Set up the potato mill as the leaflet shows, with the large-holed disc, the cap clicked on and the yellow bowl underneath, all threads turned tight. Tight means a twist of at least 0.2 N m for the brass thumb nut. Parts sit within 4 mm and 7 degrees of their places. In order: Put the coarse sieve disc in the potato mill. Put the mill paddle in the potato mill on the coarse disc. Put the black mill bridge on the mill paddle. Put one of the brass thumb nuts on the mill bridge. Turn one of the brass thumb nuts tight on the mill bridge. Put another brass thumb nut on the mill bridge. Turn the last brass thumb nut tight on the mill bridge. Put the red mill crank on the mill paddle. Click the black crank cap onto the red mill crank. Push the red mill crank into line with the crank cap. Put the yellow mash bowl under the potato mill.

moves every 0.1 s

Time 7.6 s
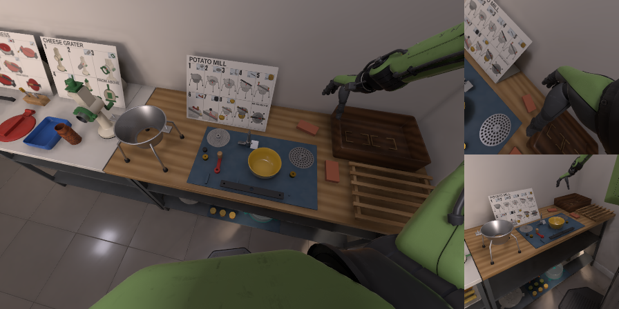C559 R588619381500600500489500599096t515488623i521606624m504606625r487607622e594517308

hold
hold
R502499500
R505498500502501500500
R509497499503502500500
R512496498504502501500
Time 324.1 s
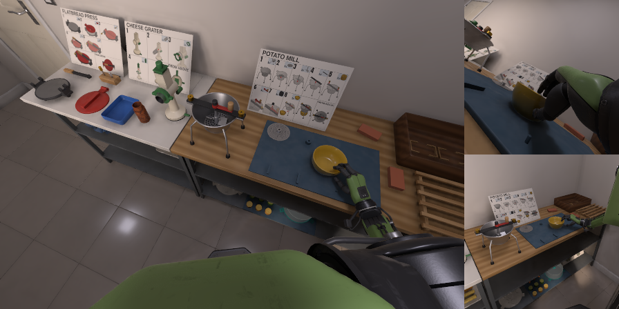C559 R608677342482557580487418556038t515521625i524574625m506574625r490540566e592618252

Rt500505500i500496500m500497500
Rt500506500i500495500m500496500
Rm500496500
Rt500505500i500495500m500496500
Rt500504500i500495500m500496500
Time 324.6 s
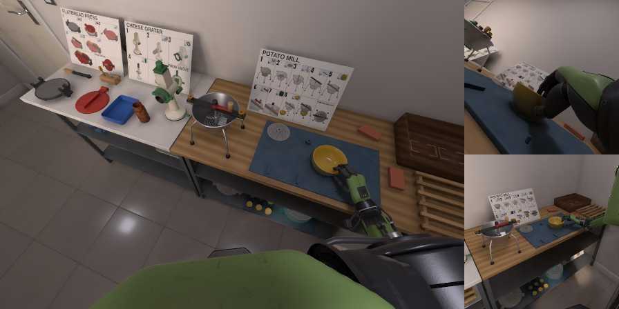C559 R608677342482557580487418556025t515528625i524567625m506568625r490540566e593618252

Rt500504500i500495500m500496500
Rt500504500i500495500m500496500
Rt500504500i500495500m500496500
Rt499500500i500495500m500496501
Rt500499500i500495500m500496501
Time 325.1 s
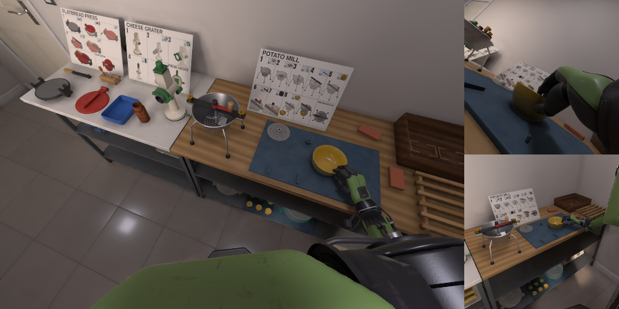C559 R608677342482557580487418556015t515531625i524560626m506562626r490540566e592618252

Ri500495500m500495500
Ri500500499m500494500
Rm500494500
Ri500501500m500495500
Rm500494499
Rt500506498i499498499m500498498r500500499
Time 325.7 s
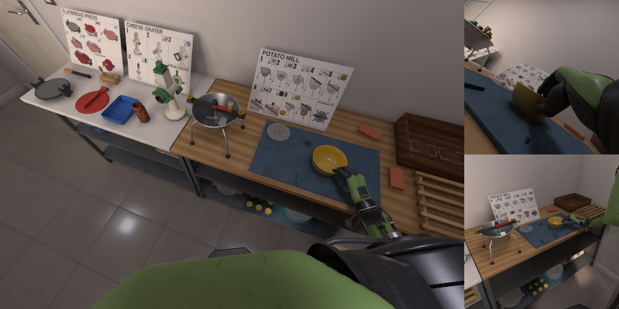C559 R608677342482557580487418556012t515530625i524560626m506554626r490540566e593618252

Rt500510498i499497499m500497498r500500497
Rt500506498i499499499m500499498
Rt500505499i500499500m500498499r500500497
Rt500505498i500498499m499497498r500500497
Rt500506499i500497499m499496498r500500497
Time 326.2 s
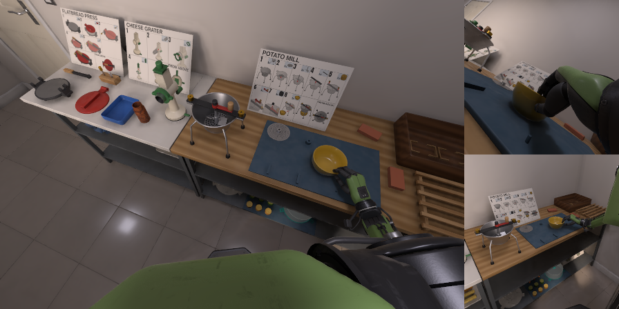C559 R608677342482557580487418556009t515533624i524559625m506555625r490540562e592618252

Rr500500497
Rr500501497
Rr500499500
hold
hold
Rr500499501
hold
Rr500499501
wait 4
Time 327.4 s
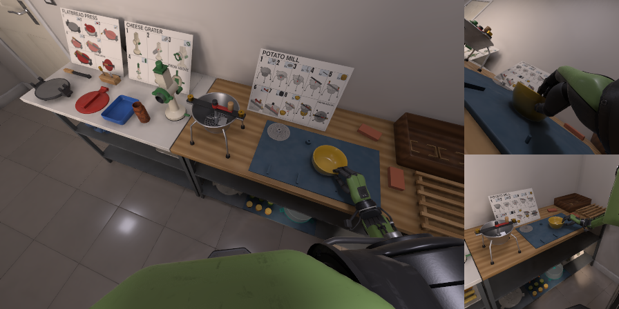C559 R608677342482558580487418556009t515533624i524559625m506555625r490538561e593618251

R500492500500498500500
R500485499500495500500
R501481496500494499500
R502482490500493499500
R503485478500491499500
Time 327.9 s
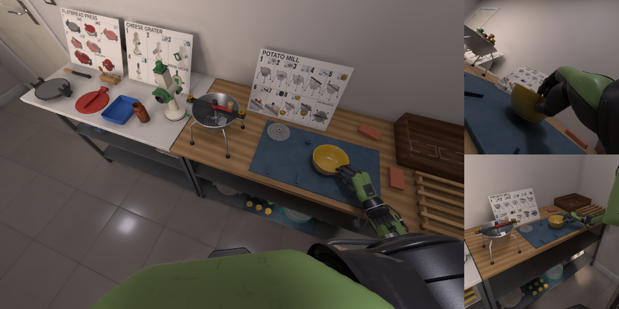C559 R608670340476559577482419556010t514532624i524559625m506556626r490538561e598614247

R503489466500490500500
R504492456500489500500
R504494450500489500500
R504496451500490499500
R503497455500492500500
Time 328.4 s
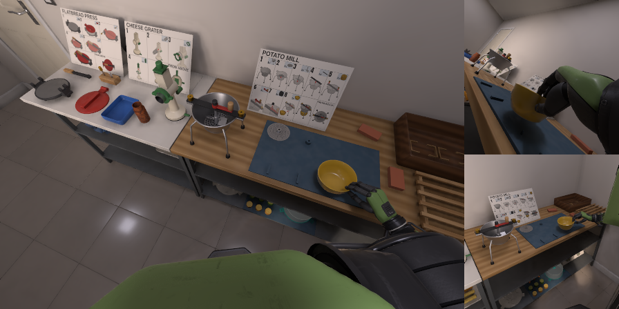C559 R610667318463560571471420552010t514532624i524559625m506556626r490538561e605606238

R503497463500494500500
R502498471500496500500
R500498484
R499499494500499500500
hold
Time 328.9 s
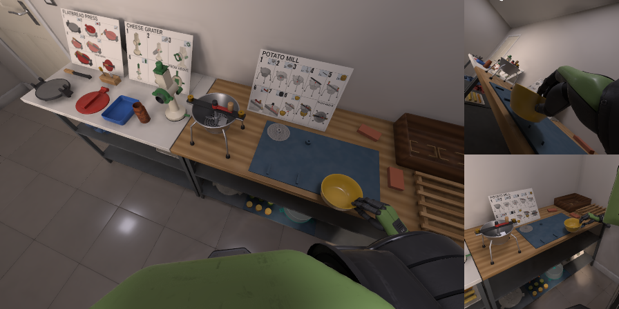C559 R611667306458561568467420551010t514532624i524559625m506556626r490538561e606604234

hold
hold
hold
R499499500501500501500
hold
R499500500
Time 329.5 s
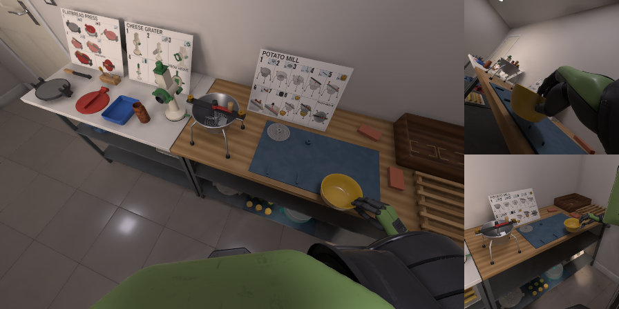C559 R611667306458560568467420551010t514532624i524559625m506556626r490538561e606604234

hold
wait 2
B500500503
B500500512
B500500526
R499499501 B500500540
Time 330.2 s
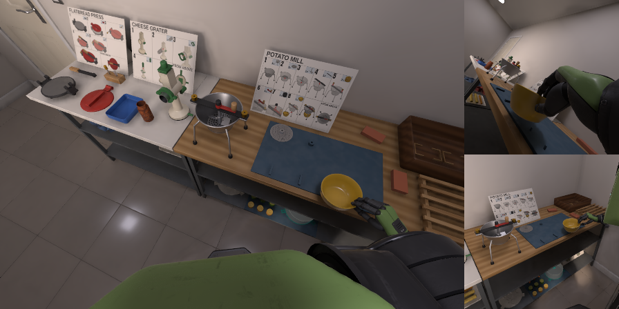C559 R611667306458560568467420551010t514532624i524559625m506556626r490538561e606604235

R499499502501499500500 B500500553
B500500563
R499499501 B500500571
B500500576
B500500578
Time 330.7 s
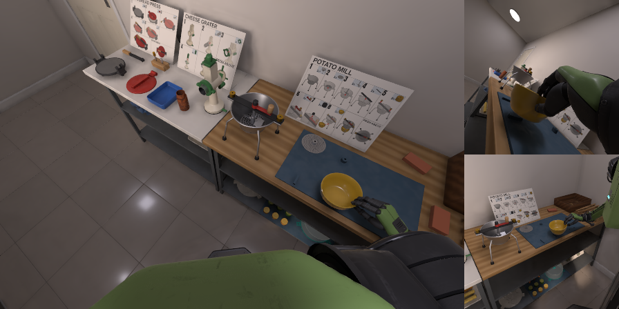C559 R610667306458560568467420550010t514532624i524559625m506556626r490538561e606604234

B500500578
B500500576
B500500571
B500500562
B500500552
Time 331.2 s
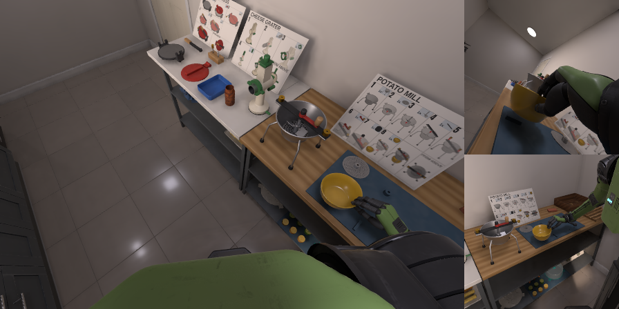C559 R610667306458560568467420550010t514532624i524559625m506556626r490538561e606604236

B500500540
R500500498 B500500527
B500500513
R501500498
hold
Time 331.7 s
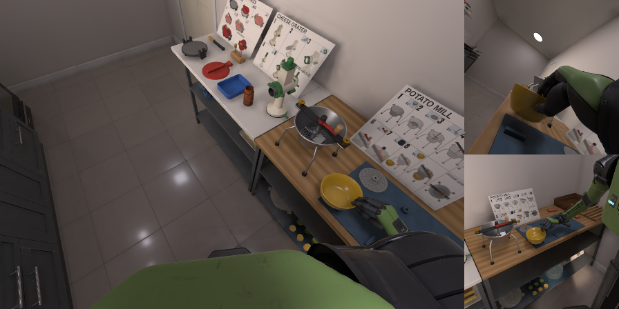C559 R611667306458560568467420550010t514532624i524559625m506556626r490538561e606604234

hold
hold
hold
R506500507501503501500
R512501514501506501500
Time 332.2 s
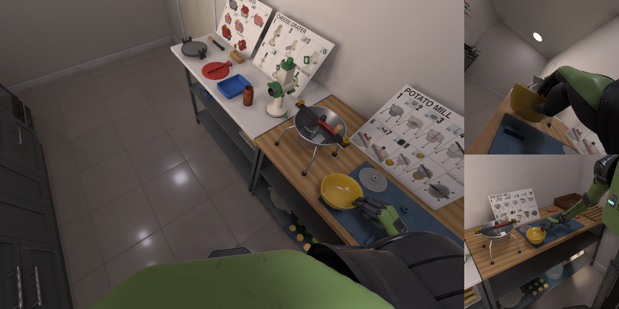C559 R611667306458560568467420550010t514532624i524559625m506556626r490538561e606605235

R517503522501509502500r500499501
R520505526501512502500
R518508525501513503500
R513509520501512502500r500499501
R507510512502509502500
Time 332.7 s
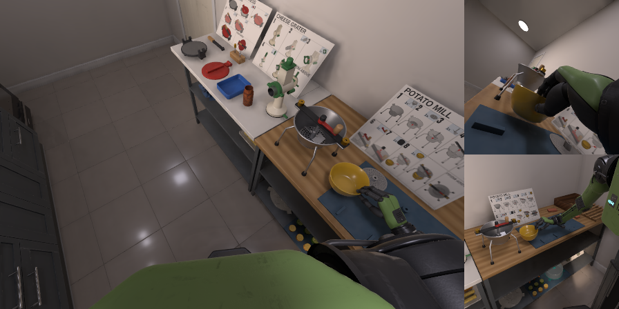C559 R620669317469558575480418554010t514532624i524559625m506556626r490537562e601611246

R503508507502507501500
R500505503501504501500
hold
hold
hold
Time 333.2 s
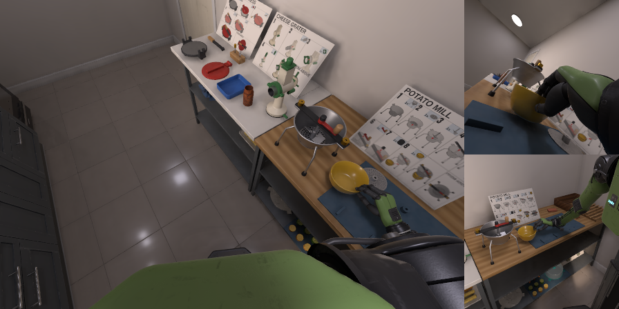C559 R622672321474556579485417554010t514532624i524559625m506556626r490536563e599613250

hold
hold
R499499500
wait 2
R495500506
R489500514
R484501520
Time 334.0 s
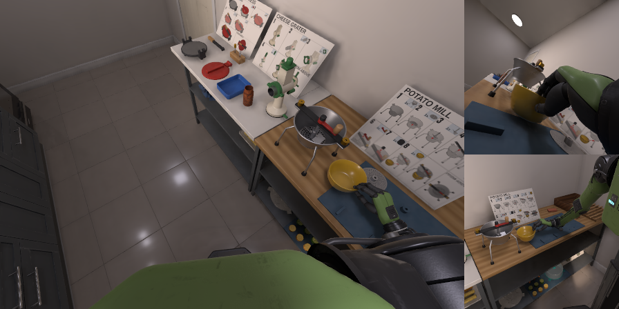C559 R620673323474556578485417554010t514532624i524559625m506556626r490536563e598613250

R483501523
R482501525500501499500
R482501525500502499500
R482501525500502500500
R481500525500503500500
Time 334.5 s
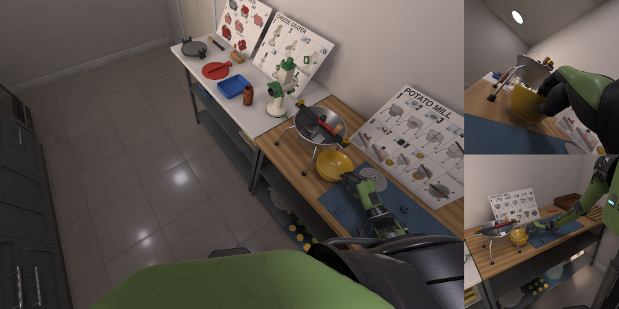C559 R611674336476557579486418555010t514532624i524559625m506556626r490536563e596615249

R481500526500503499500
R481500525500503499500
R481500525500504500500
R482500524500504500500
R484501522500504500500
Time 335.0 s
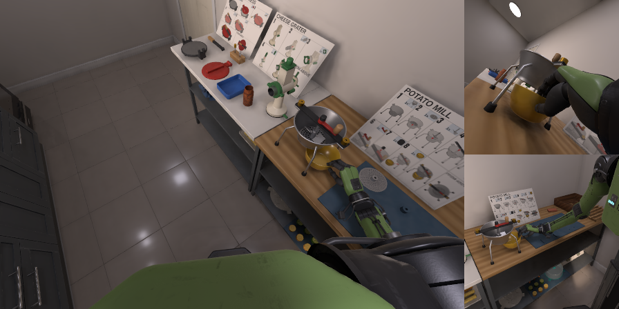C559 R601674349481558579488419557010t514532624i524559625m506556626r490536563e592619251

R486503518501504500500
R490504513502503501500
R492504509503502501500
R494504507503502502500
R494504506503502502500
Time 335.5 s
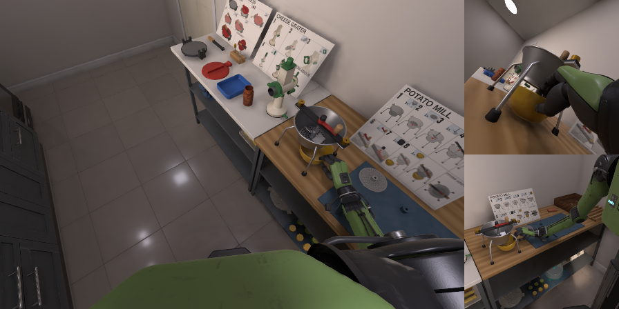C559 R596676356484556582493417555010t514532624i524559625m506556626r490536563e586622256

R495504506503502502500
R494504506504502502500
R495504505
R497502503502501501500
R499501501
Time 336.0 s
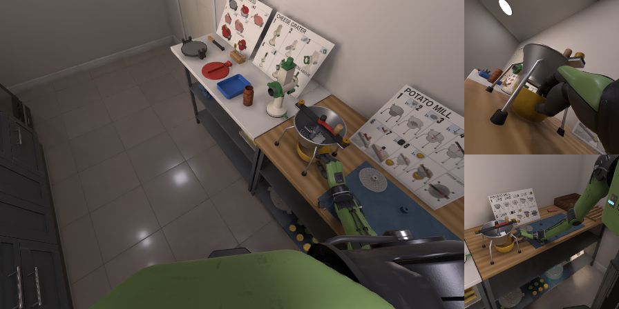C559 R594678358485552584496415552010t514532624i524559625m506556626r490536563e581623262

hold
hold
hold
R499500500500500500500t501503500i500499500m500498499
Rt501500500i500500501m500499500
R500500500t500498500i500501500m500502500
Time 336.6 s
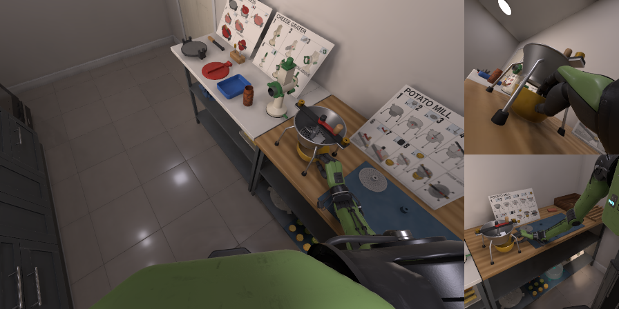C559 R594678359485552584497415552011t514532625i524560626m506556626r490536563e581624262

Rt500497500i500503500m500503500
R500500500t500496500i500504499m500504499
Rt500492500i500508500m500512499r500501501
Ri500506500m500510500r500502502
Rt501498500m500507500r500503502
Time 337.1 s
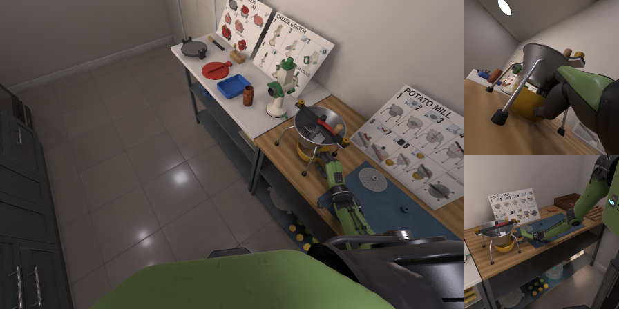C559 R594678359485552584497415552029t514524625i524568625m506568626r490538564e581624263

hold
Rr500502501
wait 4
R500498499
R501495497500498500500
R502493494500497500500
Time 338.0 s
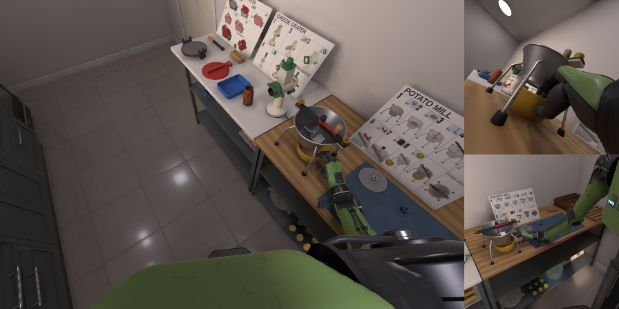C559 R594678358485552584496415552028t515525625i524568625m506569625r490540566e582623261

R502493492500497500500
R501494490500497500500
R502496489500497500500
R502498489500497500500
R501499490
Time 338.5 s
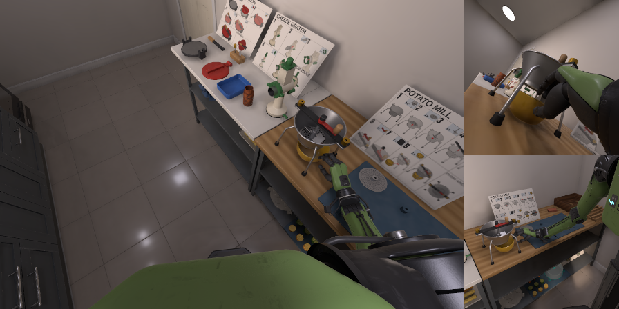C559 R595675353480552583494415552028t515525625i524568625m506569625r490540566e586622256

R501500493
R501500496
R500500499500500500500
hold
hold
Rt500506500i500495500m500495500
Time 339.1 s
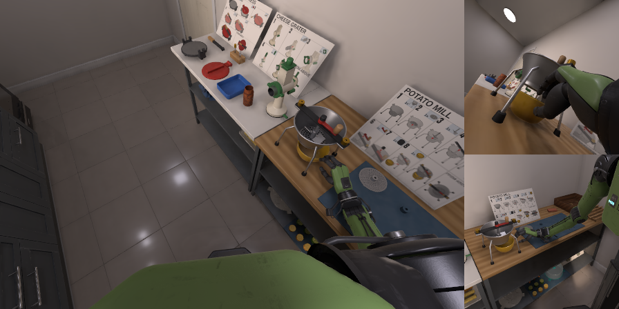C559 R595675351479552583493415552028t515525625i524568625m506569625r490540566e586622255

hold
Rt500506500i500495500m500495500
Rt500505500i500495500m500494500
Rt500505500i500495500m500495500
Rt500505500i500495500m500494500
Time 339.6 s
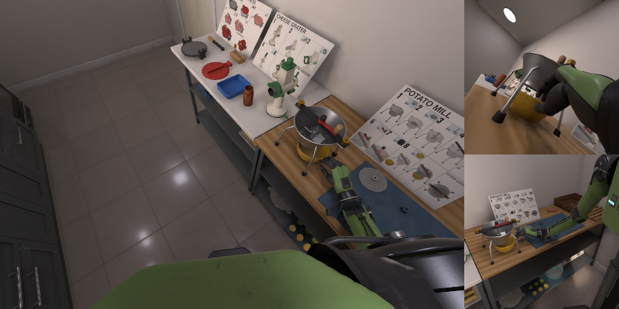C559 R595675352479552583493415552012t515533625i524560625m506560626r490540566e586622255

Rt500505500i500495500m500494500
Rt500505500i500495500m500494500
Rt500505500i500494500m500494500
Ri500497499m500499499
R501500500t500507498i499496499m500496498r500500499
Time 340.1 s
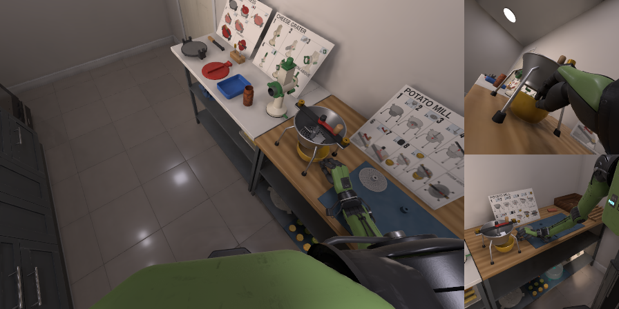C559 R595675352479552583493415552000t515541625i524552625m506552626r490540566e586622255

R503502502499501499500t501510496i498495498m500495497r500500497
R506503504499502498500t501510496m500494498
R507504506499503498500t500503499i500498500m500498500r500500497
R508505507498503498500r500500497
R508505507498504498500
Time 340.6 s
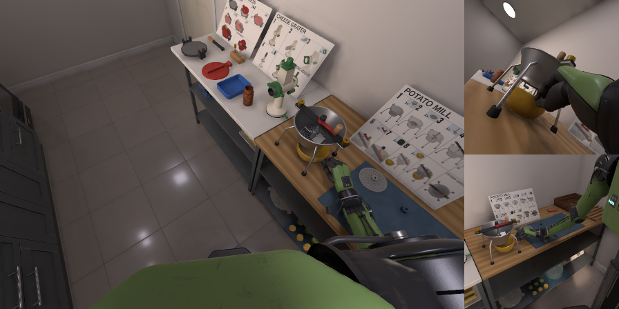C559 R598677354484554583493416554000t515542624i524552626m506551625r490540562e586622257

R508505506498504498500i499498499r500501498
R508505506498504498500m500498499
R507504507498503498500r500501500
R504504508498503499500
R500503509499503499500
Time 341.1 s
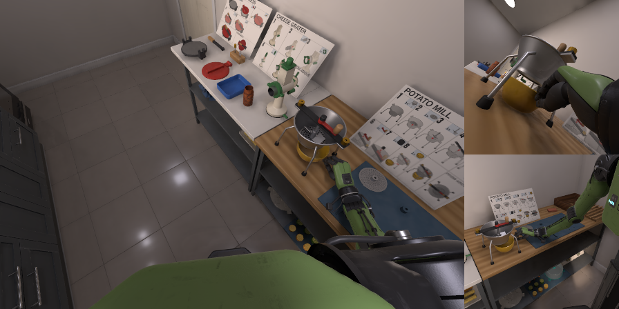C559 R602679357490557582493418556000t515542624i523551625m507551625r490541560e585622262

R497501509
R496500508500501500500
R495499508500501500500
R496500507
R496500506
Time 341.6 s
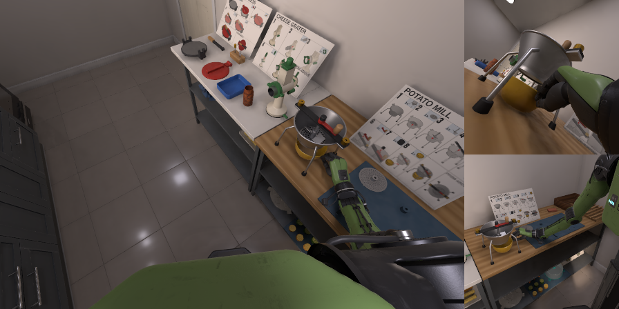C559 R601680361493557582495418557000t515542624i523551625m507551625r490541560e583622264

hold
R499500502500500500500
hold
hold
hold
R498500502500500500500
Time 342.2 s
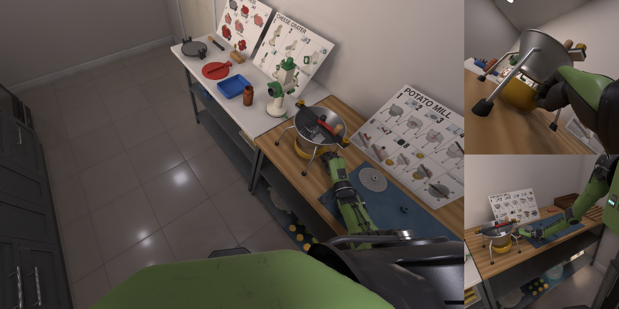C559 R600680362493557582495418557000t515542624i523551625m507551625r490541560e582622265

R497500504
R497499506500501500500
R498500505
R498500503
hold
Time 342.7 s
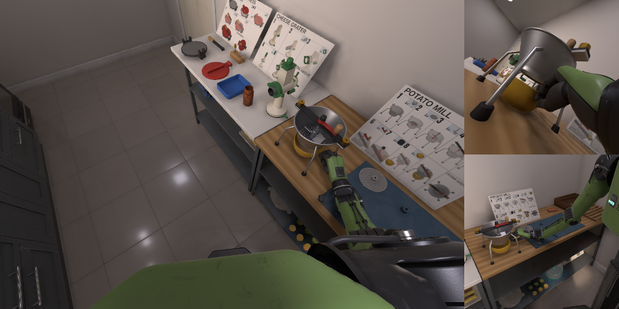C559 R599680364494557582496418557000t515542624i523551625m507551625r490541560e581622266

hold
hold
R501499492500498500500t500501499i500501500m500501500r500500501
R502497483500496500500t500490501i502512501m500512501r500499503
R503494475500494500500t500477501i502524502m501524502r500499505
R503491471500492500500t500474500i500520500m500525500r500499505
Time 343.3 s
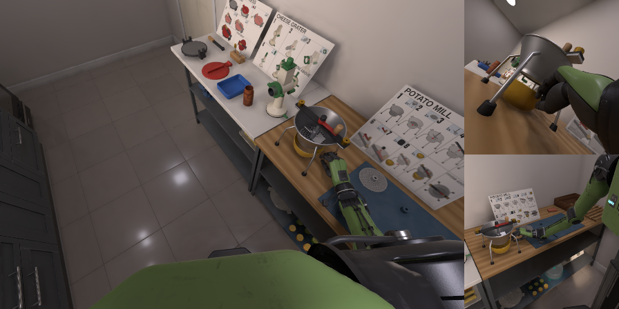C559 R599679358490557581493418557014t515533625i525562626m507562626r490540563e585622260

R503486468500490500500i499517499m499517499
R504480467499488500500
R504473469499486500500
R503469473500485501500m500501500
R503467476501484501500
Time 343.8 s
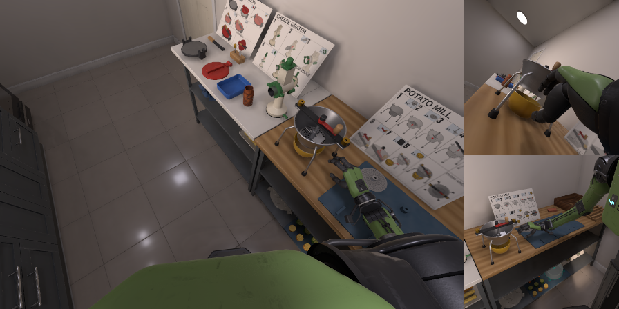C559 R601669344475559577482419556049t515515624i524579625m506579625r490540566e598613244

R503468478501484501500
R502472481502486501500
R501477484503488502500
R501482488503490502500
R501486491502493501500
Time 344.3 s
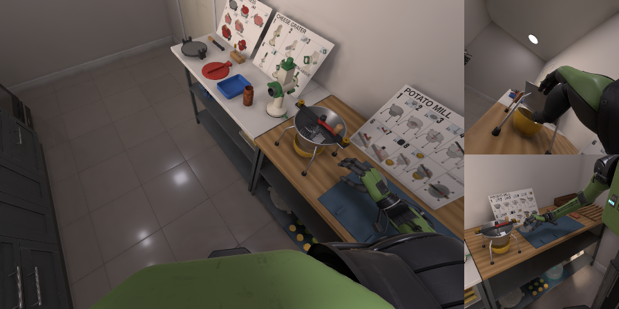C559 R601654333454555570470417547050t515514624i524579625m506579625r490540566e608603241

R501492495501496501500
hold
hold
hold
hold
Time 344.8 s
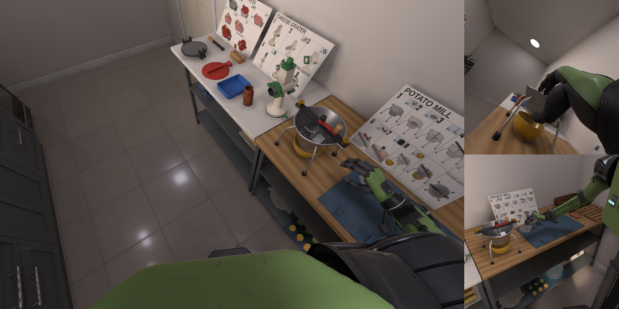C559 R601652332452554569470416545050t515514624i524579625m506579625r490540566e609602241

hold
hold
hold
hold
hold
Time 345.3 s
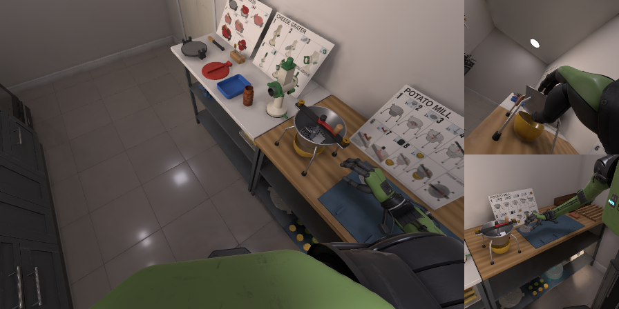C559 R601652332452554569470416545050t515514624i524579625m506579625r490540566e609602241

done
